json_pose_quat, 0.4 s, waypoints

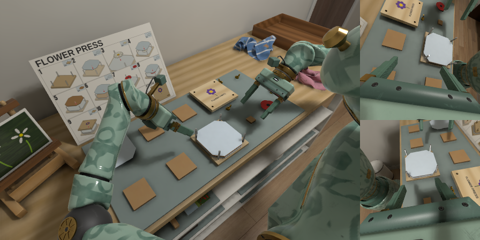R 433 -183 100, 8 75 -66, 100 -4 8, 75. L 545 49 100, -13 -63 -77, -99 5 14, 110. Base. Camera 173 319 595, 55 -41 -73, -63 -78 -3
{"right": {"position": [0.433, -0.183, 0.100], "rotation": [0.259, -0.646, -0.642, -0.322], "gripper": 0.075}, "left": {"position": [0.545, 0.049, 0.100], "rotation": [0.287, 0.665, -0.664, 0.186], "gripper": 0.110}, "base": [0.000, 0.000, 0.000]}

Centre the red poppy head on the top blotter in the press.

{"right": {"position": [0.441, -0.312, 0.072], "rotation": [0.259, -0.663, -0.645, -0.277]}, "left": {"position": [0.623, 0.171, 0.101], "rotation": [0.236, 0.676, -0.684, 0.139]}}
